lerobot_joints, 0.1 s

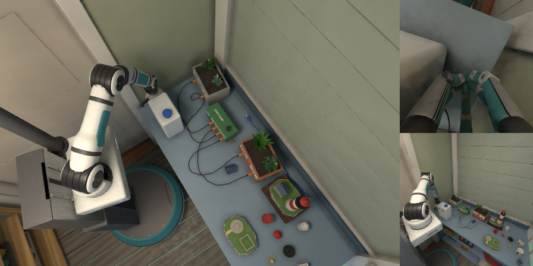R joints -55 65 91 0 24 -13, 372 442 33, 0 0 -100, 39 92 0, 5, tips 0 -11 146, 11 -3 146, 6 9 147, -7 7 146, -12 -4 145. Torso joints 874. Base. Camera 445 -303 1474, 7 32 -95, 95 -32 -4
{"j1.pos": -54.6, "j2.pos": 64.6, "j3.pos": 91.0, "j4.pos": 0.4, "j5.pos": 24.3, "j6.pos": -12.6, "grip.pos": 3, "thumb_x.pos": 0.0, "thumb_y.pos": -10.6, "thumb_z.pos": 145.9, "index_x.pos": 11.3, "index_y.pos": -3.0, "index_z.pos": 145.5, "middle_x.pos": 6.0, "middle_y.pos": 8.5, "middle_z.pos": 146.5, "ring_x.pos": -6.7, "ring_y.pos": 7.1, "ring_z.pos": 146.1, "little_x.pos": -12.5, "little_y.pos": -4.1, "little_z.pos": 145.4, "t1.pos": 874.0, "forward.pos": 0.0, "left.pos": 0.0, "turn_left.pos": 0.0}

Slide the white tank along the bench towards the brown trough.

{"j1.pos": -54.7, "j2.pos": 64.8, "j3.pos": 90.7, "j4.pos": -0.4, "j5.pos": 24.5, "j6.pos": -11.8, "grip.pos": 0, "thumb_x.pos": 0.0, "thumb_y.pos": -8.1, "thumb_z.pos": 145.2, "index_x.pos": 9.8, "index_y.pos": -1.6, "index_z.pos": 144.4, "middle_x.pos": 2.6, "middle_y.pos": 4.6, "middle_z.pos": 143.8, "ring_x.pos": -4.0, "ring_y.pos": 3.6, "ring_z.pos": 143.8, "little_x.pos": -9.6, "little_y.pos": -2.0, "little_z.pos": 144.0, "t1.pos": 873.9, "forward.pos": 0.0, "left.pos": -0.1, "turn_left.pos": 0.0}
